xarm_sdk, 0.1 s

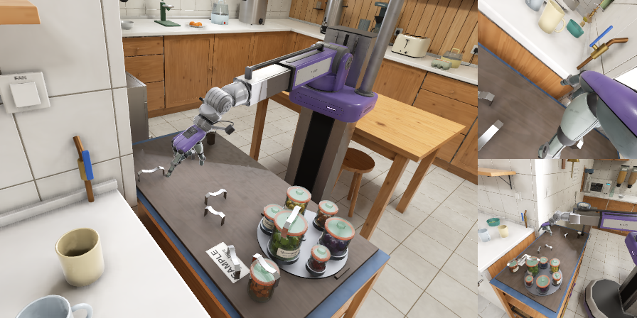R 840 -43 131, 2 0 -100, 98 -20 2, 71, tips 8 -12 120, 22 115 114, 7 33 70, -8 29 64, -17 31 56. Base. Camera 1367 521 674, -69 -49 -54, -63 77 11
arm.set_servo_cartesian([840.4, -43.2, 130.7, 178.7, -0.1, 78.6])
arm.set_gripper_position(650)
arm.move_thumb(7.9, -12.5, 120.1)
arm.move_index(22.3, 114.8, 114.0)
arm.move_middle(6.8, 32.6, 69.8)
arm.move_ring(-7.9, 29.0, 63.9)
arm.move_little(-17.2, 30.9, 56.5)
base.move(0.0, 0.0, 0.0)

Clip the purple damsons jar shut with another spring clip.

arm.set_servo_cartesian([846.9, -99.2, 120.5, 179.3, 0.3, 75.6])
arm.set_gripper_position(652)
arm.move_thumb(7.8, -13.0, 120.4)
arm.move_index(21.7, 115.3, 114.1)
arm.move_middle(6.8, 32.7, 69.3)
arm.move_ring(-8.2, 29.2, 62.3)
arm.move_little(-16.6, 30.9, 57.3)
